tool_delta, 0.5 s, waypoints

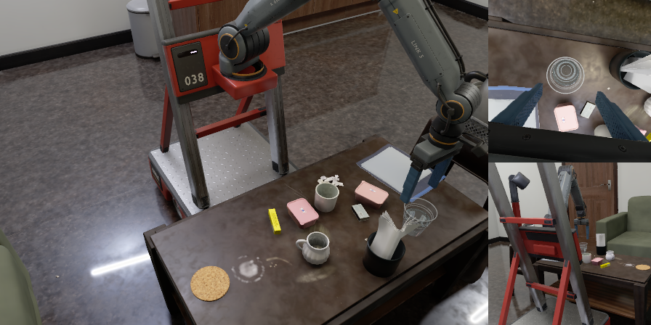R 474 732 730, -1 100 0, -86 -1 -52, 100. Camera 886, 0 66 75, 100 -1 0

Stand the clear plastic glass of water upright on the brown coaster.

R516485516501501500500
